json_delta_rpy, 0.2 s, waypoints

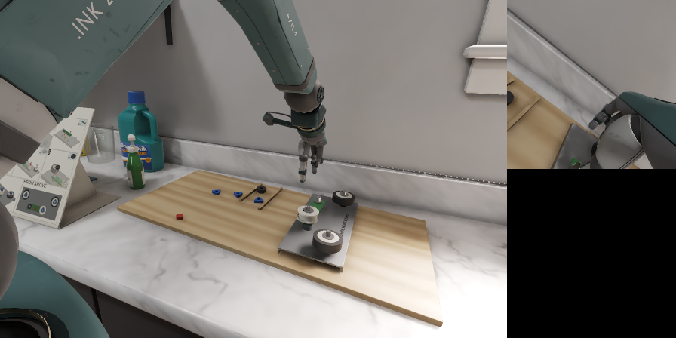R 709 39 120, 1 0 -100, 100 4 1, 40, tips 15 8 125, 16 82 126, 6 44 74. Base. Camera 83 -232 362, 76 55 -34, 59 -80 3

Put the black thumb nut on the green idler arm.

{"arm": {"position": {"x": 2.9, "y": 28.0, "z": 2.9}, "rotation": {"roll": 0.0, "pitch": 0.0, "yaw": 2.5}, "grip": 0.30, "thumb": {"thumb_x": 0.0, "thumb_y": 9.0, "thumb_z": 0.0}, "index": {"index_x": 0.0, "index_y": -5.0, "index_z": 0.0}, "middle": {"middle_x": 0.0, "middle_y": 0.0, "middle_z": 0.1}}, "base": {"forward": 0.1, "left": 0.0, "turn_left": 0.0}}
